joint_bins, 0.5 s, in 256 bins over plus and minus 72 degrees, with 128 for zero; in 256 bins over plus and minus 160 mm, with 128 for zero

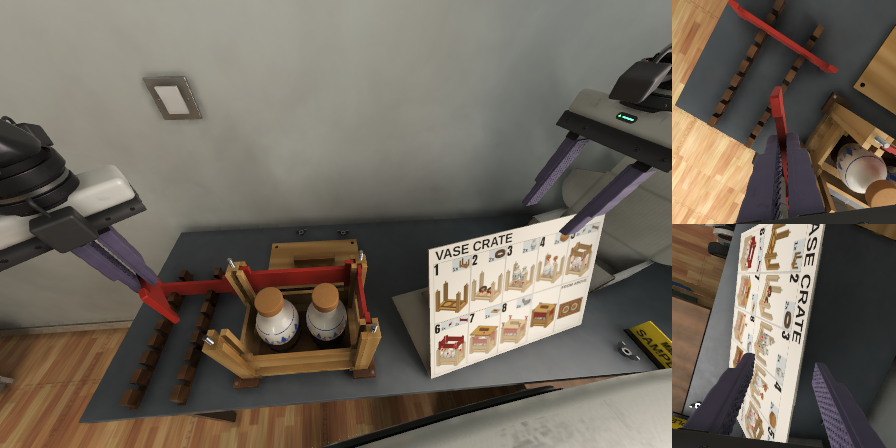R joints 147 82 -122 112 106 -110 -63, 340 -420 328, 0 0 -100, 100 6 0, 60. L joints 119 56 -106 118 -72 90 -88, 386 236 272, 1 0 -100, 53 -85 0, 7. Torso joints 390. Base. Head -12 46. Camera 149 -17 580, 68 -15 -72, -21 -98 0

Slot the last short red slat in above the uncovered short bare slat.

128 128 128 128 128 128 128 120 131 109 138 127 139 130 110 0 128 128 128 128 128 128
